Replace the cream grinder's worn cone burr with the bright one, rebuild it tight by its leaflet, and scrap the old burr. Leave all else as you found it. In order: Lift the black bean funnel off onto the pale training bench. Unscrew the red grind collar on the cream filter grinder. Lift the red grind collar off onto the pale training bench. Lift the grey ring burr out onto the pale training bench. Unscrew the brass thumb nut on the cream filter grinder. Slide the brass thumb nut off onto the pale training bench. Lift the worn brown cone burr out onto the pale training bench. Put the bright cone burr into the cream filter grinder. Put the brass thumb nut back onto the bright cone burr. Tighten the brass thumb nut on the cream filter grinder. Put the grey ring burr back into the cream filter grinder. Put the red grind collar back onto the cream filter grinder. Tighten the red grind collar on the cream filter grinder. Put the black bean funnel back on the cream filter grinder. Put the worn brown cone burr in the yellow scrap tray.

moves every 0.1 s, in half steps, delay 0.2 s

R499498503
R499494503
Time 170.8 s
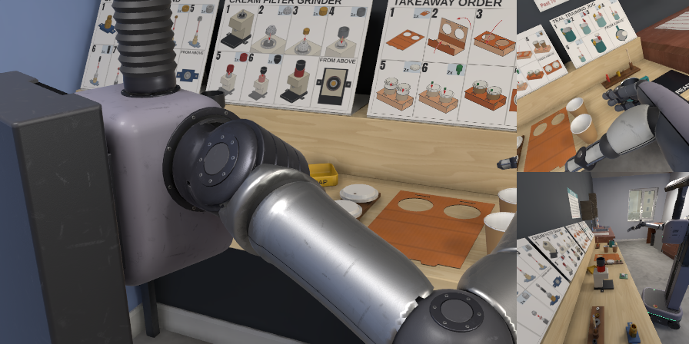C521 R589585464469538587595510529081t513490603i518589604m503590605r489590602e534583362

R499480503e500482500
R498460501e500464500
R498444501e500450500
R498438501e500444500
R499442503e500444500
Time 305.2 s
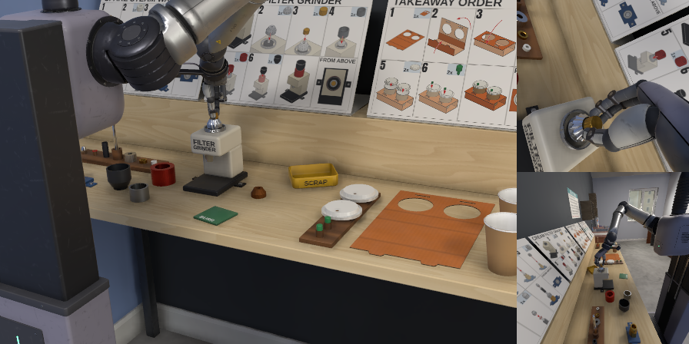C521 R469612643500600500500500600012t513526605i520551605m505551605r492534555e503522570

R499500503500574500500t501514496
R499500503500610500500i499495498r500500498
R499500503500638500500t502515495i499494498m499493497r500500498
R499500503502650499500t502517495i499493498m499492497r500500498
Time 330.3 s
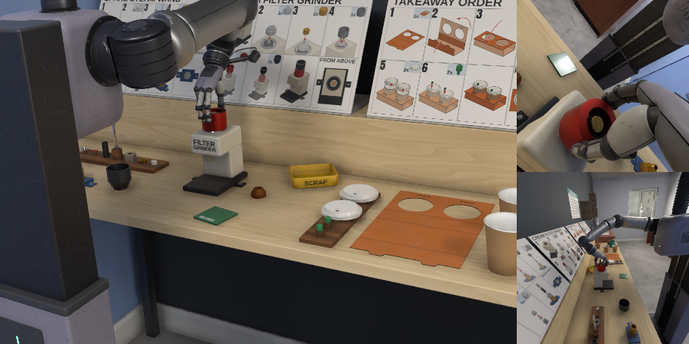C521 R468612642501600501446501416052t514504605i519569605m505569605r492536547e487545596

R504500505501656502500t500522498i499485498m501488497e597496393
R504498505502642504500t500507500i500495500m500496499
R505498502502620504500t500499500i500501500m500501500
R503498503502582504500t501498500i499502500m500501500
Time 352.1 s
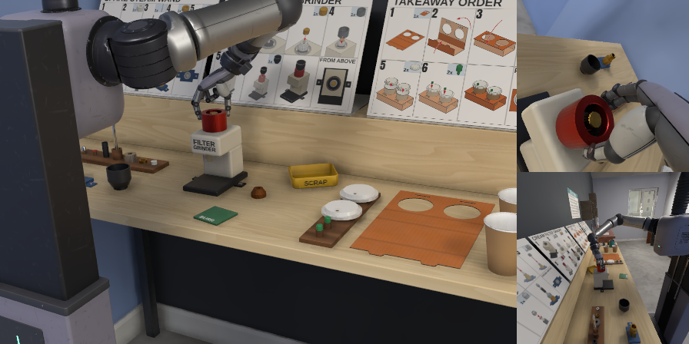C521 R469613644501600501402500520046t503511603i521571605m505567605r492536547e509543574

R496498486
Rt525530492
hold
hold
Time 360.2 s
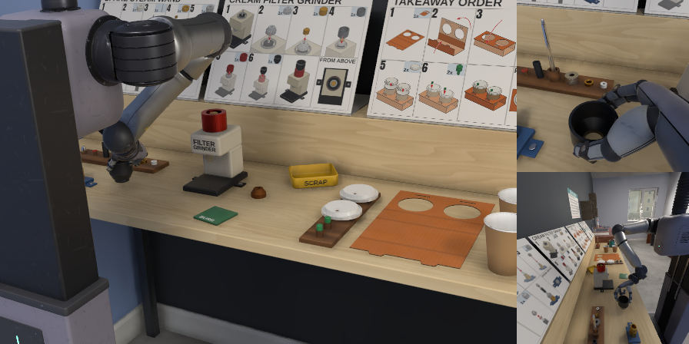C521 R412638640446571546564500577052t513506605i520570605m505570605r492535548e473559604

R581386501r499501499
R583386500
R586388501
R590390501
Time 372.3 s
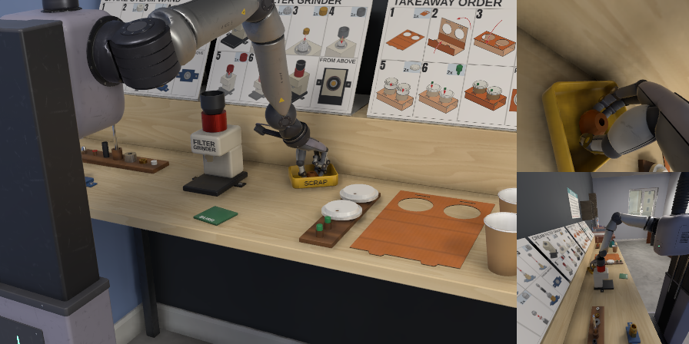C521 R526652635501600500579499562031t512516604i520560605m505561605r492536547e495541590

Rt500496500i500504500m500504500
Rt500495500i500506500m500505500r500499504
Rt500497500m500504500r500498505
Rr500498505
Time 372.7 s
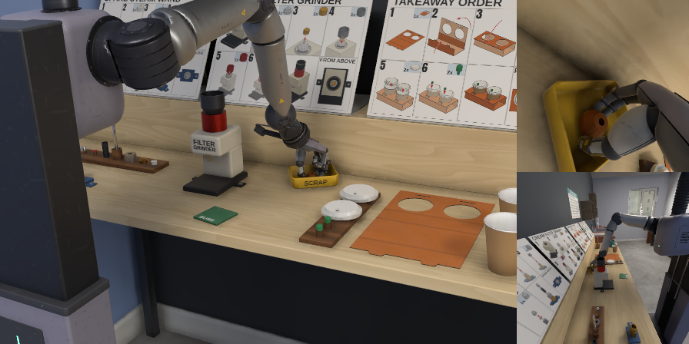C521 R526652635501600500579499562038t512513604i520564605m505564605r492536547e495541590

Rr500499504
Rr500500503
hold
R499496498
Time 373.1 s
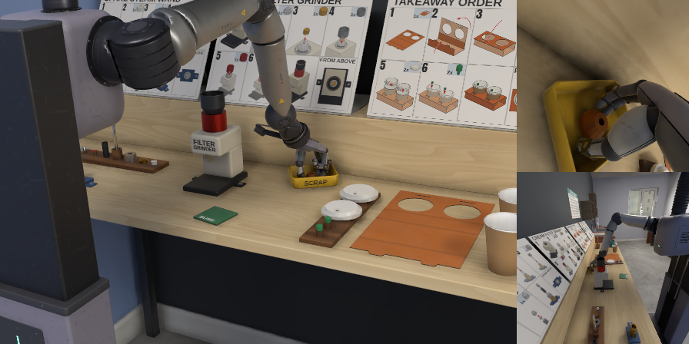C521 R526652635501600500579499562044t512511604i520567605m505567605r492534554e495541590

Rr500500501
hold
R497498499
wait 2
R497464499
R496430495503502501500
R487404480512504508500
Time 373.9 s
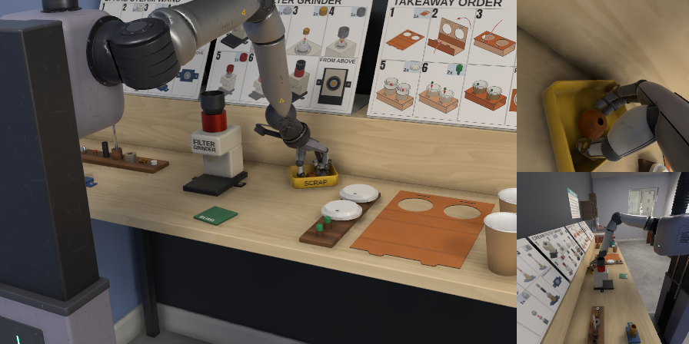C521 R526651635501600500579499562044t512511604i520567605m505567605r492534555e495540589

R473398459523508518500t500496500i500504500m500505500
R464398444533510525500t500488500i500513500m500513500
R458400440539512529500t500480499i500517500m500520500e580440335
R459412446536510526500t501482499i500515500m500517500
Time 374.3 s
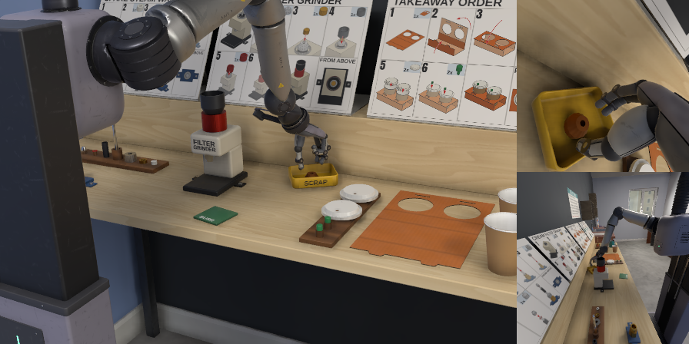C521 R524638632496600507581499559048t512509604i520570605m505570605r492534555e500527578

R461428456531508521500
R473452473520504515500i500505499
R483474486t500499500
hold
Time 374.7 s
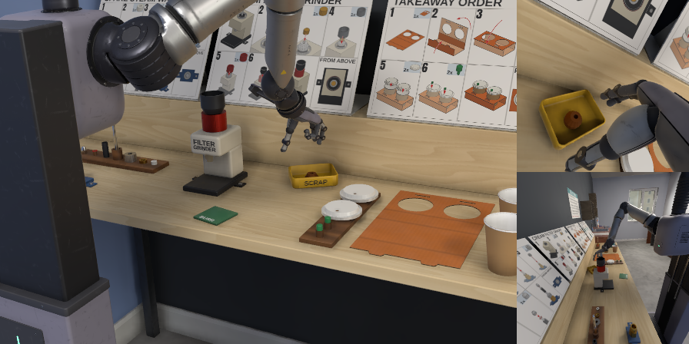C521 R518625624484595526584499555081t513490603i520587605m505589605r492534555e509521557

hold
hold
hold
hold
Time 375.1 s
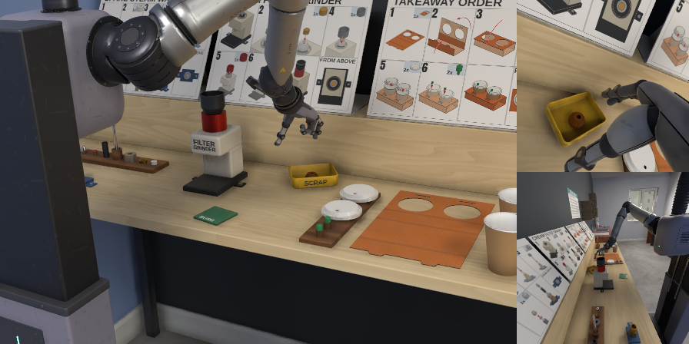C521 R517623623482594528584500554081t513489603i520589604m505589605r492534555e510521554

hold
hold
hold
hold
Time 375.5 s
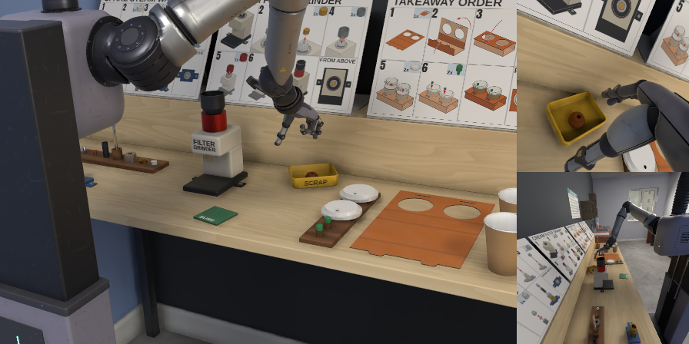C521 R517623623481594528584500554081t513489603i520589604m505589605r492534555e510521554

hold
hold
hold
hold
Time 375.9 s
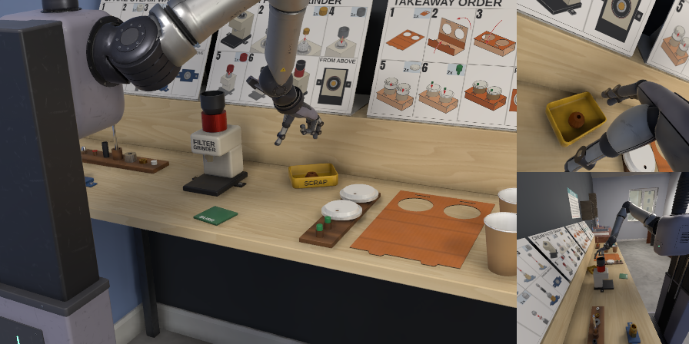C521 R517623623481594528584500554081t513489603i520589604m505589605r492534555e510521554

done
